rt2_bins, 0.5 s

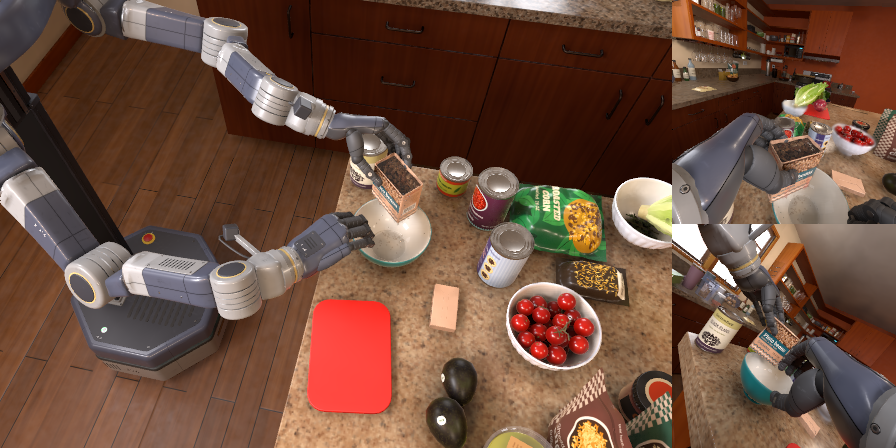R 730 -203 105, 43 48 -76, 51 57 64, 34, tips 15 22 124, 21 71 126, 4 71 126, -12 72 122, -28 74 109. L 781 -82 162, 61 -48 -62, -75 -60 -28, 40, tips 14 -20 125, 21 -78 125, 3 -74 126, -13 -70 122, -27 -70 109. Camera 809 -693 885, -11 55 -83, 98 21 0

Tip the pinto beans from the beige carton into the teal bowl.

0 128 129 128 128 128 128 166 128 128 128 128 128 128 128 128 128 128 128 128 128 128 128 129 128 128 128 128 128 186 128 128 128 128 128 128 128 128 128 128 128 128 128 128 128
